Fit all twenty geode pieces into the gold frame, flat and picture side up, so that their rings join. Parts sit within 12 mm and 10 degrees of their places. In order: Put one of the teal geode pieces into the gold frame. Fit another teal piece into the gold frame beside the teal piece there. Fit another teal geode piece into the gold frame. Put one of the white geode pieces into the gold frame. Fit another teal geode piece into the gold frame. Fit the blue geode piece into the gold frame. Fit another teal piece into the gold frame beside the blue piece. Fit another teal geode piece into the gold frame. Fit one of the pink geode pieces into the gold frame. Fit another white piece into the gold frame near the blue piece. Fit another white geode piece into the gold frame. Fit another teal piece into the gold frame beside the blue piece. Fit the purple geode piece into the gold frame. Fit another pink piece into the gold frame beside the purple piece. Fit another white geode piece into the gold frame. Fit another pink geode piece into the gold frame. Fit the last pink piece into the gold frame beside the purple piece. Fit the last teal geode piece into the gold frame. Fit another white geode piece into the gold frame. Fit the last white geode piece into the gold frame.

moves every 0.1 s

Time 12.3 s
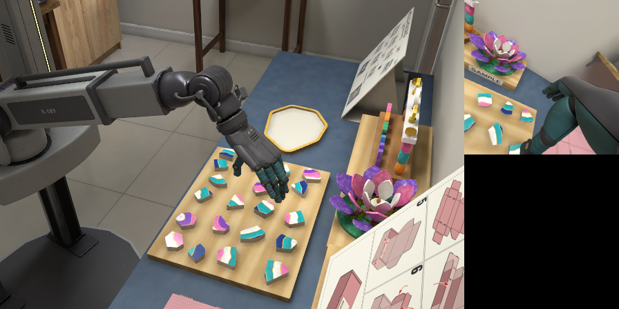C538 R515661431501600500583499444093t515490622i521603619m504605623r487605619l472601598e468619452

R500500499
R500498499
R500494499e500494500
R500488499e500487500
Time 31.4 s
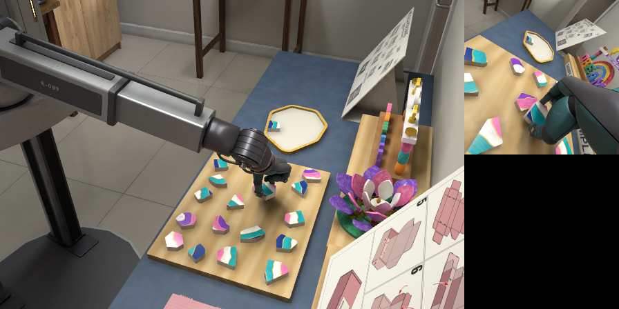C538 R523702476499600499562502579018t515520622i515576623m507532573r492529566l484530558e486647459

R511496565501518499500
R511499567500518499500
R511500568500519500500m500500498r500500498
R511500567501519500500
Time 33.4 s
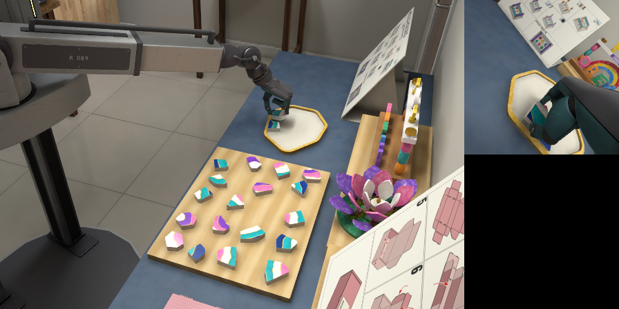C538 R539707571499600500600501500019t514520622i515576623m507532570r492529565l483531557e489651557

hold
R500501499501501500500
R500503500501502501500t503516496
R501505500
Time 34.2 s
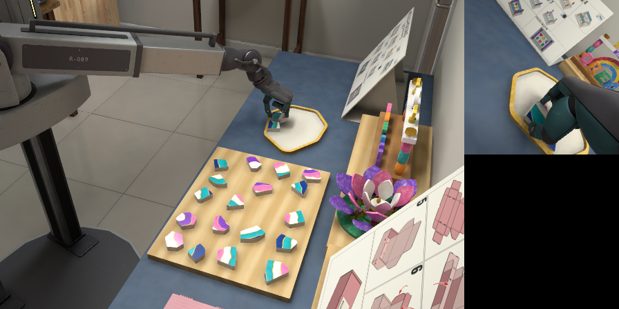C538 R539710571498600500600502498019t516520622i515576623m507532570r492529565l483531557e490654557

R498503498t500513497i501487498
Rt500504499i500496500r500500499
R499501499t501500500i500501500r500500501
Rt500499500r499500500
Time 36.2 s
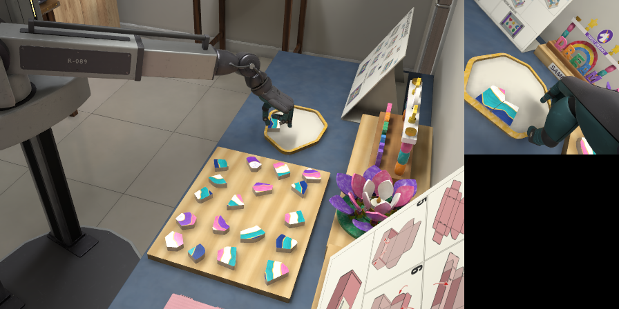C538 R537702544499600501599501484030t515514622i515582623m506536587r491531578l482532570e486647539

R497496432499510500500
R497499432499510500500
R497500432499511500500
R497501432499511500500
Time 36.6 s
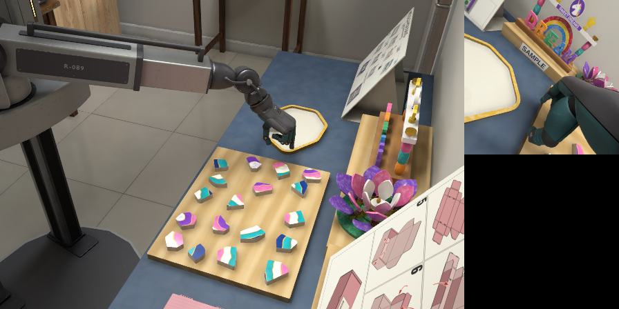C538 R535702516499600501595501469030t515514622i515582623m506536587r491531578l482532570e484646518

R497501432499510500500
R497500432499510500500
R497500433499510500500
R497500433499511500500
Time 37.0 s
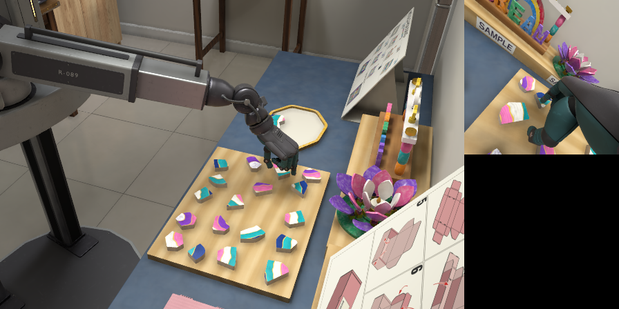C538 R534702488499600501590501456030t515514622i515582623m506536587r491531578l482532570e484647498

R497500432499511500500
R497500432499510500500
R497500432500510500500
R497500433500510500500
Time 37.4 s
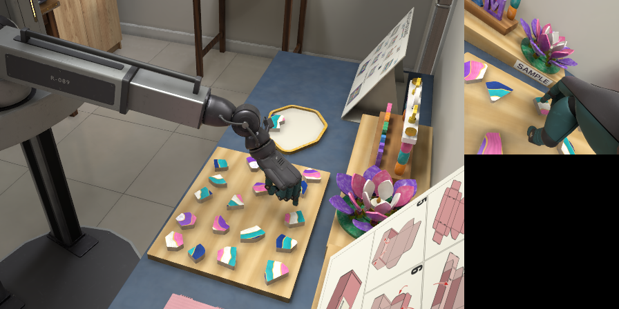C538 R533702463499600501583501444030t515514622i515582623m506536587r491531578l482532570e484647478

R497500435499510500500
R497501438499510500500
R498503449499508500500
R499504462499506500500
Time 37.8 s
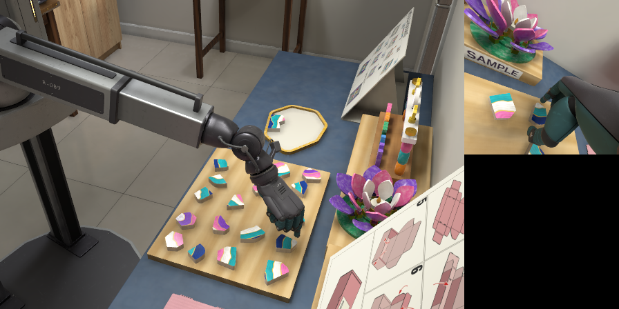C538 R532703437499600501574501433030t515514622i515582623m506536587r491531578l482532570e485647459

R499505479
R500505490
R500503497
hold
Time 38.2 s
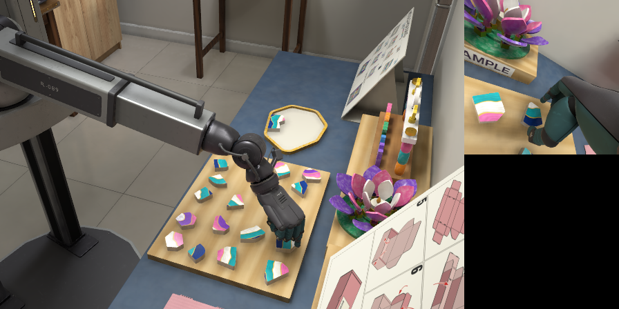C538 R532704433499600501573501432030t515514622i515582623m506536587r491531578l482532570e486649455

hold
hold
R500503499500501500500
R500506499
R500508499500501500500
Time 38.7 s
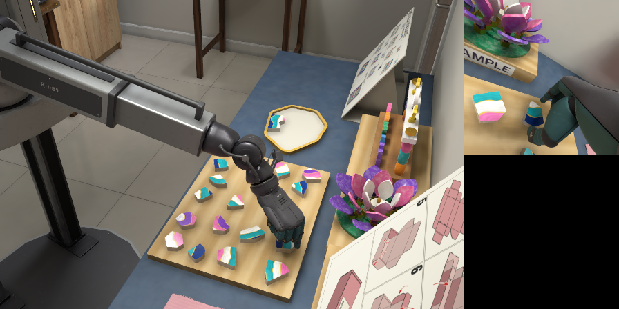C538 R532706433499600500573501431030t515514622i515582623m506536587r491531578l482532570e486650456

R500508499
R500507499
R500506500t500501500
R500504500t500505500i499497500
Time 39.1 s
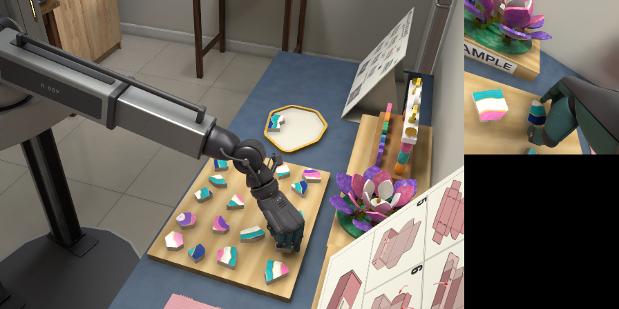C538 R532709433499600500572501431030t515514622i515582623m506536587r491531578l482532570e486653456

R500502499t500508500i499494500
Rt500510500i500491500
Ri500492500
Rt500496500i500503500
Rt501501499i501498500m500499498r500500497l501500499
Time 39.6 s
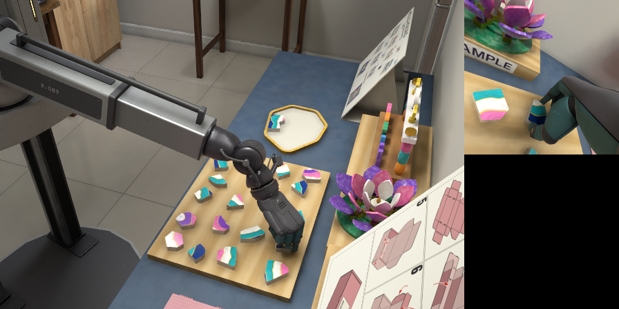C538 R532709433499600500572501431024t515519622i515578623m506536587r491531578l482532570e486653456

Rt501507498i501492500m500498496r500499496l501499496
Rt501511497i501488499m500498496r500499496l502499496
Rt501518497i501482498m500498496r500499496l502499496
Rm500498496r500499496l502500496
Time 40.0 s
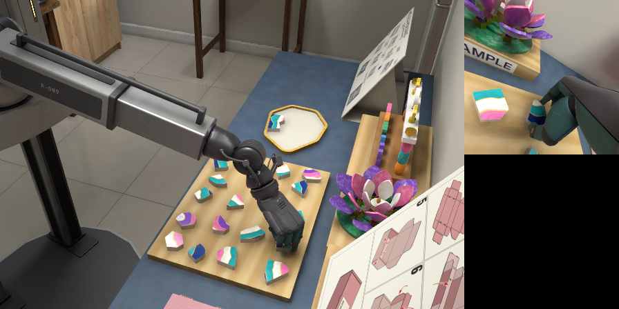C538 R532709433499600500572501431019t515520622i515575623m506534582r492530574l483531565e486653456

Rm500498496r500499496l501499496
Rt501517496m500499496r500499496l501499496
Rm500499496r500499496l500499496
R500498499m500499496r500499496
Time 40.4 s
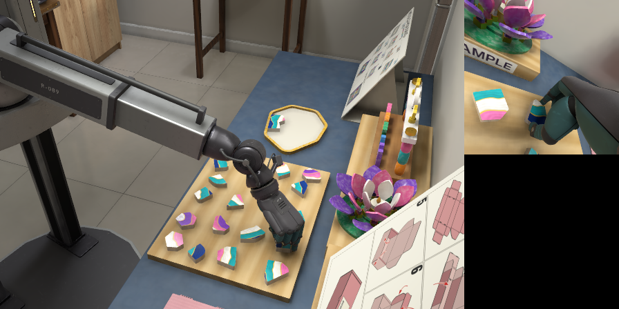C538 R532709433499600500572501431018t515521622i514575623m507532577r492529570l484530560e486653456

R500495501m500499496r500499496l500500498
R500490508500499499500t501517496m500499496r500499496l500501498
R500487518500497500500
R501486533500495500500t501515496i502485497m500500497r500500497
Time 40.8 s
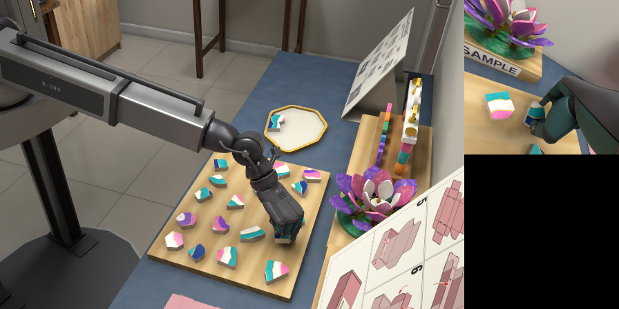C538 R532705438499600500574501433013t515524622i515571623m507531573r492528566l483531557e486650459

R502487547500494500500r500500497
R502491557500492500500i502486498m500501498
R502495562501491500500i502487498m500501498r500501498
R501498564501491500500
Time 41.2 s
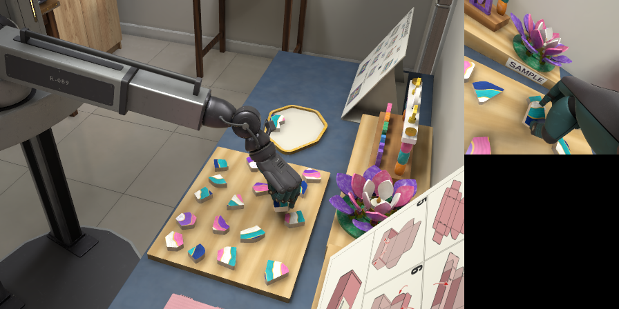C538 R533701459500600500580500440013t515523622i515571623m507532570r492528565l483531557e484647476

R501499565501491500500
R502500564500490500500
R502500563501490500500
R502500564501491500500
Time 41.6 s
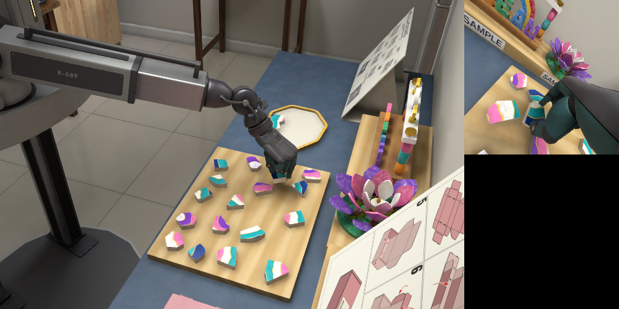C538 R533701490500600500588500453013t515523622i516570623m507532570r492529565l483531557e483646496

R502500564501491500500
R502500564501491500500
R502500564501491501500t502516496r500500498
R502500564501491501500
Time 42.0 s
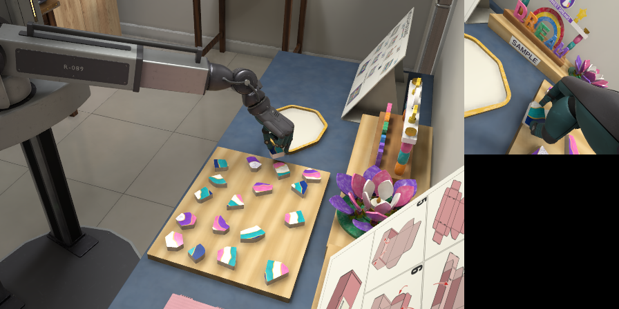C538 R534701517499600499594501465013t515523622i516570623m507532570r492529564l483531557e483646517

R503501564501490500500
R502504562501490500500
R502507558501491500500
R502509546501494500500
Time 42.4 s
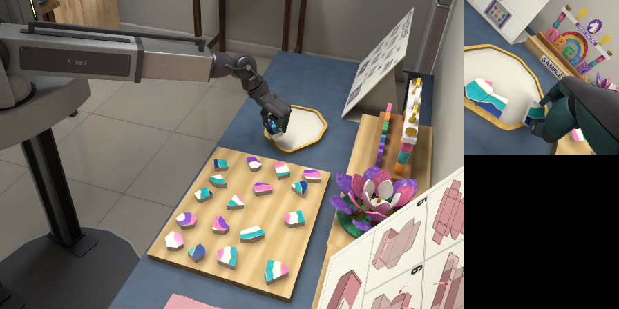C538 R535703540499600499597501476013t515523622i516571623m507532570r492529564l483531557e484648536

R502509533501495500500
R501507518
R500505507
hold
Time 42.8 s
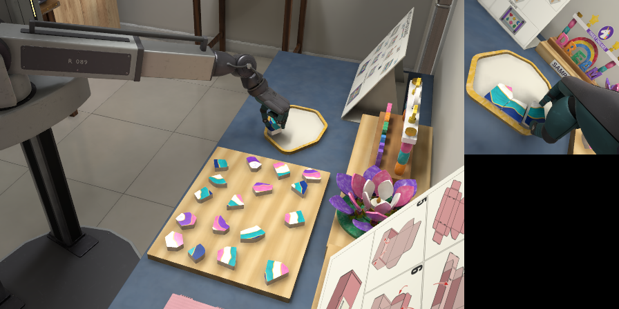C538 R535706550499600500598501481013t515523622i516571623m507532570r492529564l483531557e484651543

hold
R501500498
hold
hold
hold
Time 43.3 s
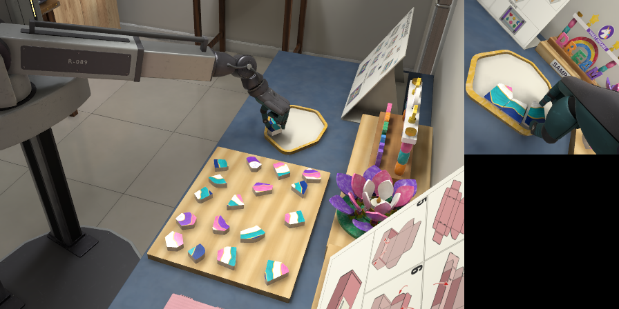C538 R535707550499600500598501481013t515523622i516571623m507532570r492529564l483531557e485651543

R502501498501500503500
R503502498501500506500
R504503498502499508500
R504504499502499508500
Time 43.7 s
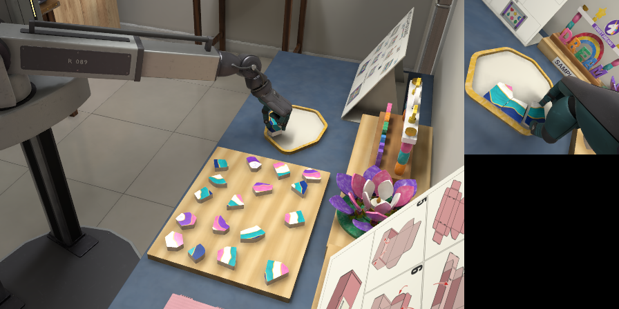C538 R536708550492600501598508481013t515523622i516571623m507532570r492529564l483531557e489650542

R503505499502499507500t503516495i501487498
R501506499502499506500
R499505499501500504500
R498504499
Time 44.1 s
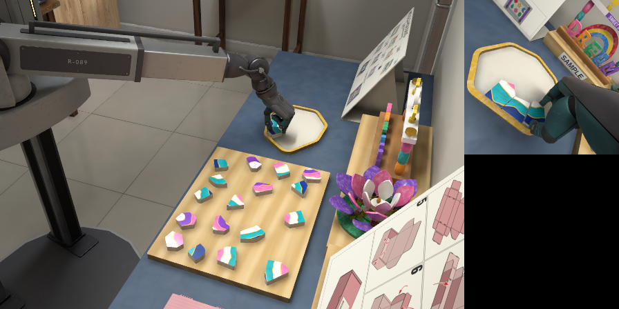C538 R536710550484599503597517482013t516524622i515571623m507532570r492529564l483531557e493651541

R498503499
R498502499t501515496i501487498
Rt501514496
R500500499t501511497i501491499
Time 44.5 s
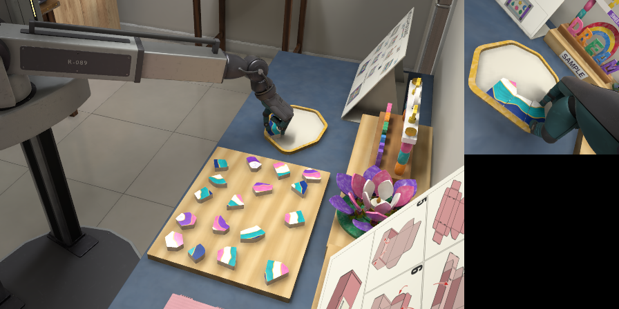C538 R535711550483599503597517482013t516524622i515571623m507532570r492529564l483531557e493652542

Rt501503499i501497500r500500499
R500500499t500499500i501500500r500500501
Ri500501500r499500500
Rt500499500r500500499
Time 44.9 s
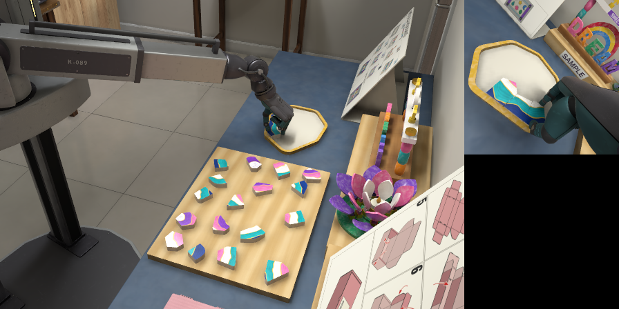C538 R535711550483599503597517482014t516523622i515573623m507532570r492529565l483531557e493652542

Rt500498500i500501500r500500499
Rt500496500i500503500
Rt500493500i500506500m500500504r500500503l500500503
Rt500491500i500508500m500501507r499501506l500500505
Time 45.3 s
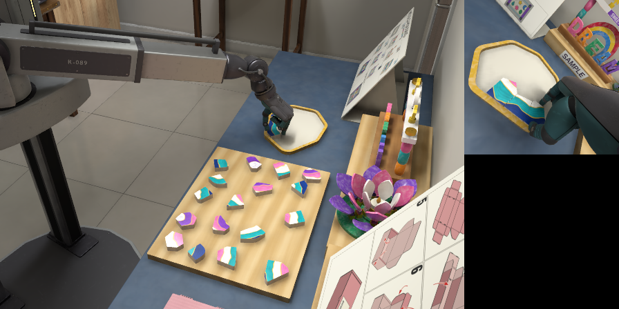C538 R535711550483599503597517482019t516520622i515576623m507532570r492528565l483531557e493652542

Rt499493500m500502512l499501510
Ri500503500l499501506
Rt499499500m500501505r500501503
Rm500501503r500501503l500501502
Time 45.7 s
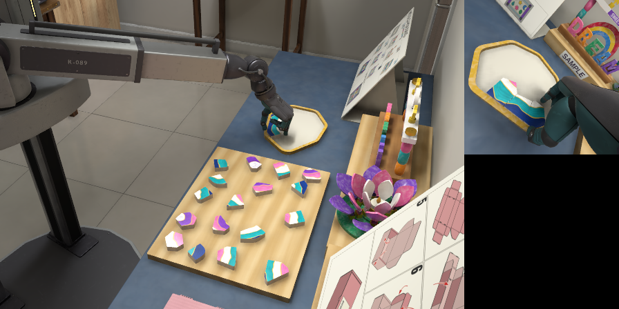C538 R535711550483599503597517482030t515513622i515582623m507534582r492530572l482532565e493652542

Rm500501503r500501503l500501503
Rr500501503
Rm499501503r500501503
Rm499501503l501500502
Rr500500502l501500503
Rm500501501
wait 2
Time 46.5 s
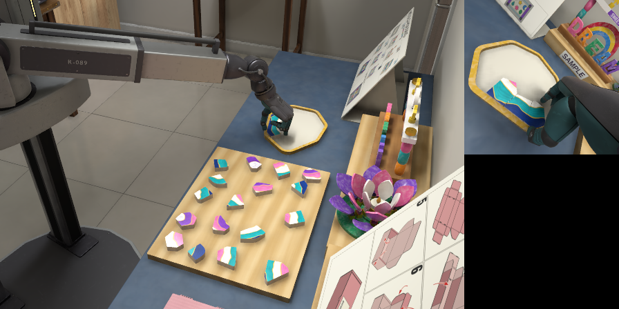C538 R535711550483599503597517482031t515513622i515582623m506536587r492531578l482532570e493652542

R500497498t500497500i500502500
R500493495
R499488484t500498500
R498485472500499499500
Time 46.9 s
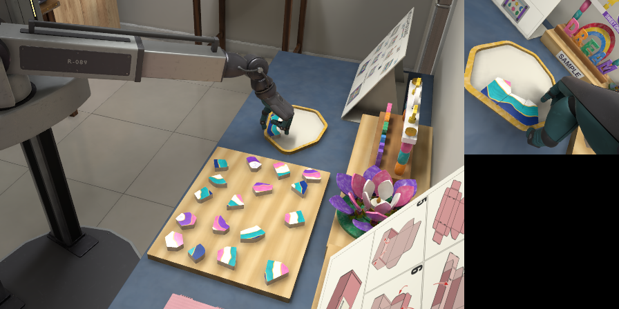C538 R535708546484599503597517482034t515511622i515584623m506536587r492531578l482532570e492650539

R497485456500499498500
R496485443500498498500
R495488436500498498500
R495492434500498498500
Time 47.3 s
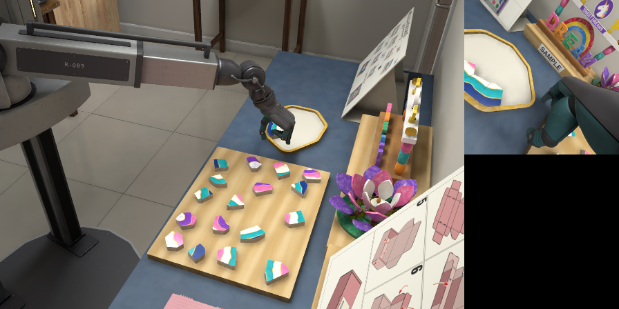C538 R533702523487599503598514485034t515511622i515584623m506536587r492531578l482532570e488645521

R495497432500499498500
R495499432499499498500
R494500433499498498500
R495500434499498497500
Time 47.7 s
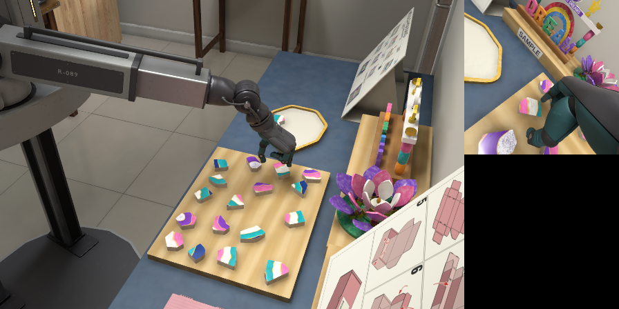C538 R531702495490599502599511488034t515511622i515584623m506536587r492531578l482532570e484645497

R495500433
R495500433499499498500
R495500433499498498500
R494500432500498497500
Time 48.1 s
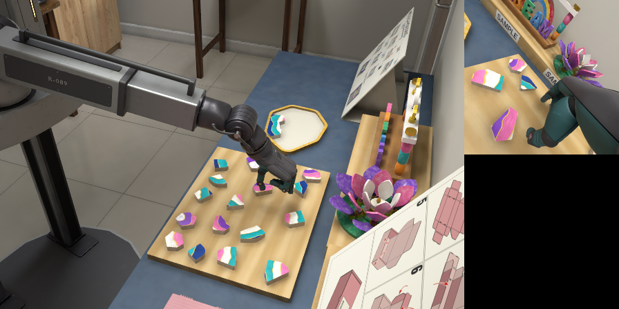C538 R529702467493600501599507490034t515511622i515584623m506536587r492531578l482532570e481645473

R494500433500498497500
R494500433499499498500
R495500434499499498500
R495500433499498498500
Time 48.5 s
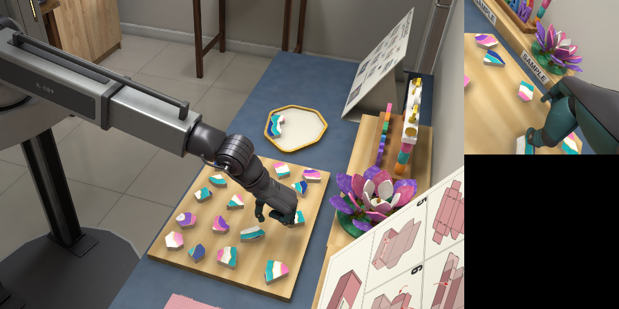C538 R527702443496600501600504492034t515511622i515584623m506536587r492531578l482532570e479646449

R495500434499498498500
R495501439499499498500
R496502450499499498500
R497504463
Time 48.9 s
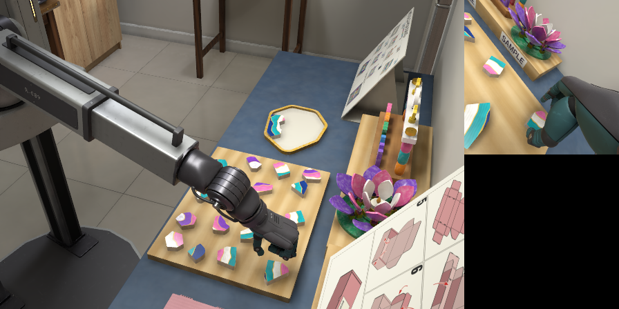C538 R525702416499600500600501495034t515511622i515584623m506536587r492531578l482532570e477647428

R498505479
R499505491
R500503498
R500501499
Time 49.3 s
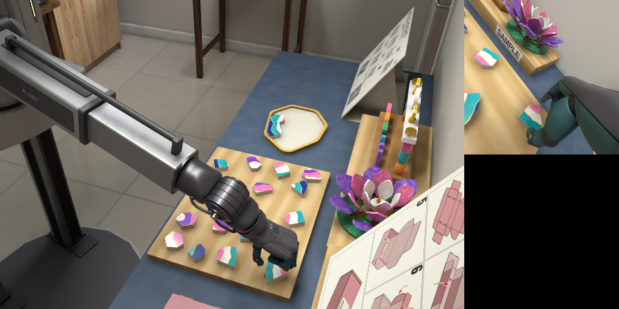C538 R525704412499600500600501494034t515511622i515584623m506536587r492531578l482532570e477649423

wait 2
R500503500
R500507500
R500510499
R500510499
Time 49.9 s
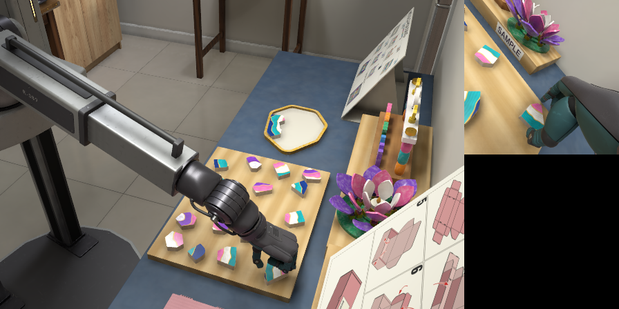C538 R525706413499600500600501494034t515511622i515584623m506536587r492531578l482532570e477651423

R500508499
R500505500
R500503500
hold
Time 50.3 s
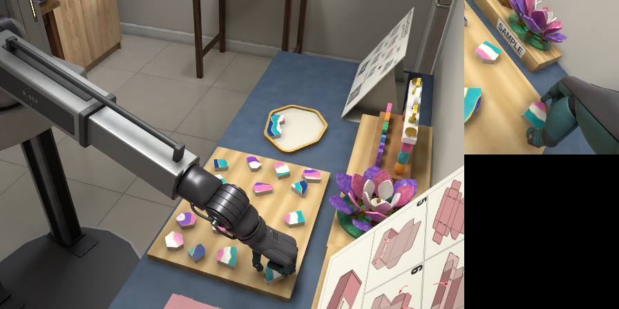C538 R525709413499600500600501494034t515511622i515584623m506536587r492531578l482532570e477653423

R500500499
Rt500504500i500498500
Rt500507500i500494500
Rt500510500i500491500
Rt500503500i500498500
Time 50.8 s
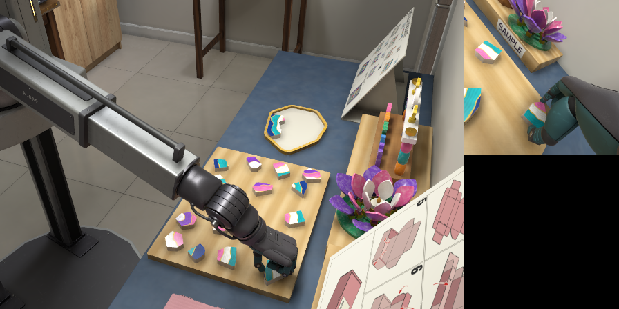C538 R525709413499600500600501494027t515516622i515579623m506536587r492531578l482532570e477654423

Rt500502499i500496500m500500499r500500498
Rt501507498i501491499m500498496r500499496l501499497
Rt501511498i501487499l501499496
Rm500498496r500499496l502499496
Rt501515498i501486499m500498496r500499496l502499496
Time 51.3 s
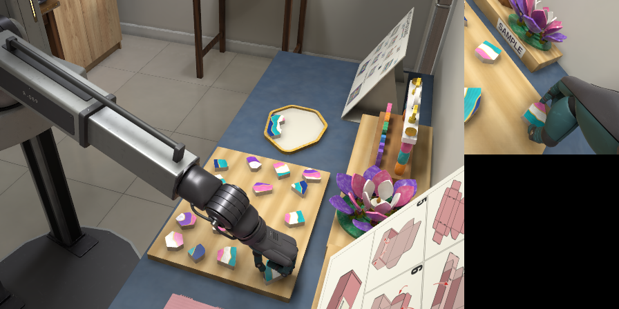C538 R525709413499600500600501494024t515516622i516577623m506534583r492530575l483531566e477654423

Rt501515497m501498496r500499496l501500496
Rm501499496r500499496l501499496
Rm500499496r500499496l501499496
Rm500499496r500499496l500500497
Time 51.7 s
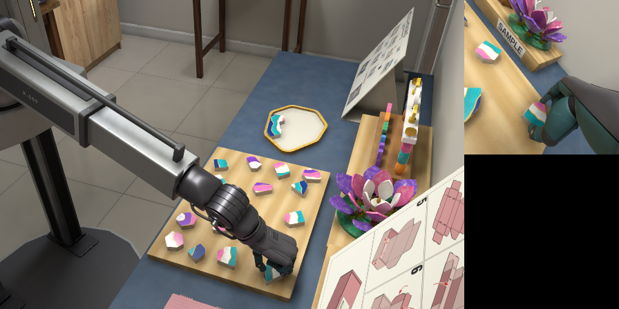C538 R525709413499600500600501494023t515517622i516577623m507533577r492529570l484530560e477653423

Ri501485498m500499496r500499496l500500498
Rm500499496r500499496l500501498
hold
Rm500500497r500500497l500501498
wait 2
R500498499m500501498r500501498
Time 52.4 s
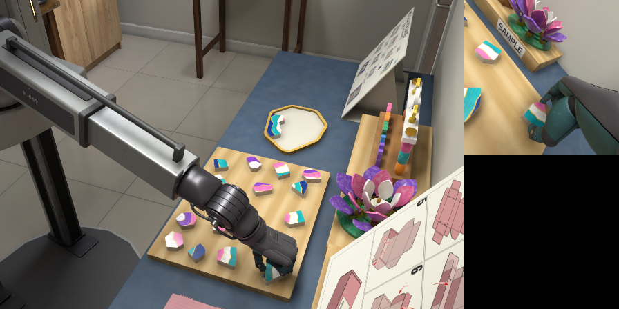C538 R525709413499600500600501494022t515517622i515577623m507532572r492528565l483531557e477654423

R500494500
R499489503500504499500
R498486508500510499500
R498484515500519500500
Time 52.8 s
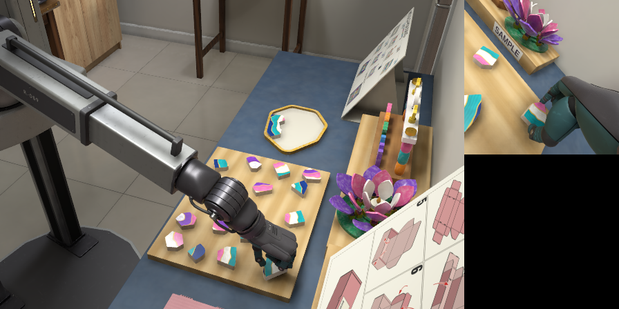C538 R525705414500600500599500488016t516521621i516573623m507533570r492529564l483531556e476650426

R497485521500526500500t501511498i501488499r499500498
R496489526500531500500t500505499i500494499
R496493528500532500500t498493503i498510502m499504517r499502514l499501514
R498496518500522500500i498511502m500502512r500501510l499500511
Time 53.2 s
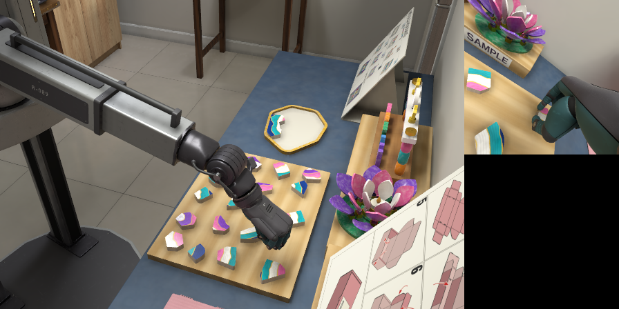C538 R523700424500600500586500449002t516531620i516562622m507533573r492529567l483531559e475646445

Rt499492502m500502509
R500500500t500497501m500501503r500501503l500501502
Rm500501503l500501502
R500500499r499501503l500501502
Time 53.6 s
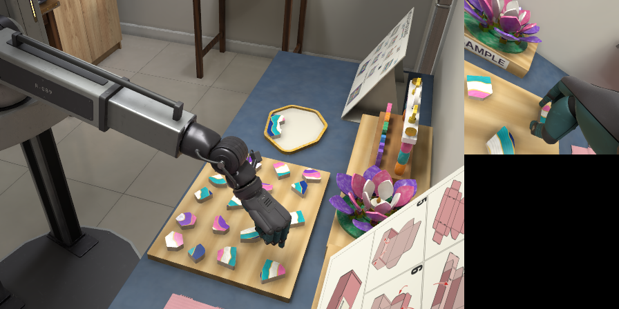C538 R523700426500600500582500443015t515523622i515572623m507535584r492531576l482532568e476645448

Rt500502500i500498500m500501503l500501503
R500501497500499500500t500499500i500501500
R500503494500496500500t500495500i500505500
R500505487500490499500t500491500i500509500
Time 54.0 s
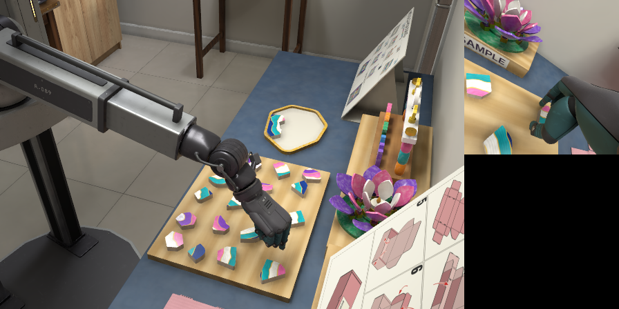C538 R523701425500600500584500446019t515521622i515574623m507536587r491531578l482533570e476646447

R500507479500483499500t500489500i500511500
R500508474500479499500t500491500
R500507473500479499500
R500504479500483499500i500502500
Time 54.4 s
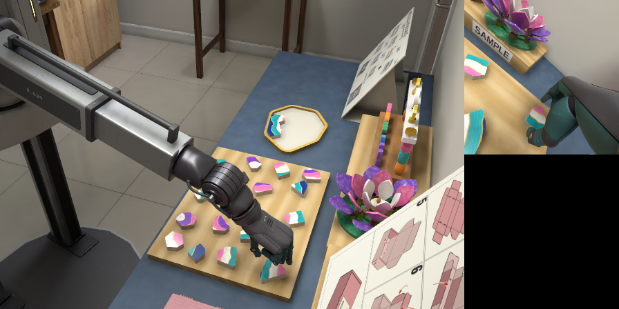C538 R523704415501600500596499472034t515511622i515583623m507536587r491531578l482533570e474649432

R500502486500489500500
R500500493500494500500
hold
hold
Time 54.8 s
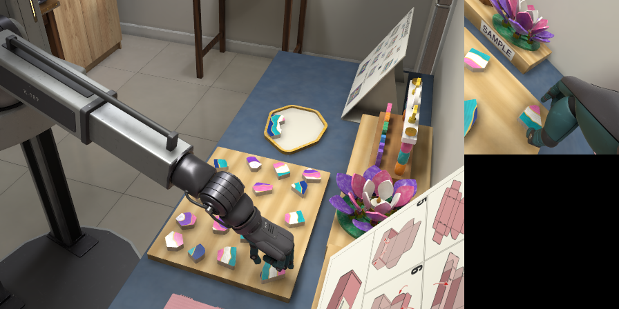C538 R523704412501600500598499479034t515511622i515584623m507536587r491531578l482533570e474649427

hold
hold
hold
R499501500
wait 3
R501504499
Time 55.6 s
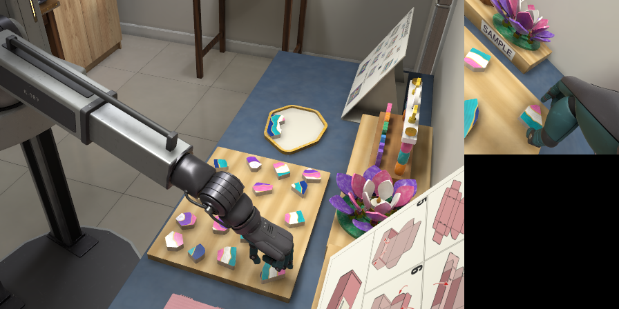C538 R523704413501600500598499479034t515511622i515584623m507536587r491531578l482533570e474650427

R501508499
R500510499
R500510499
R500508499
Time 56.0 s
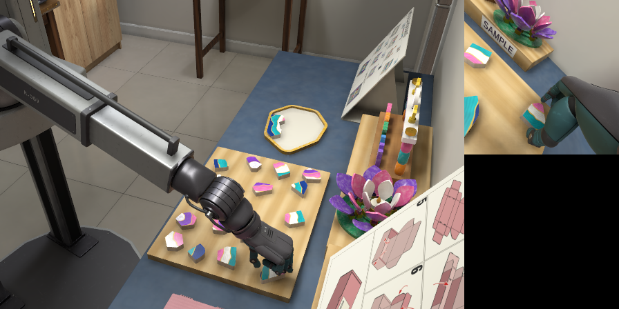C538 R523707413501600500598499479034t515511622i515584623m507536587r491531578l482533570e474653427

R500506499
hold
hold
Rt500503500i500499500
Rt500506500i500496500
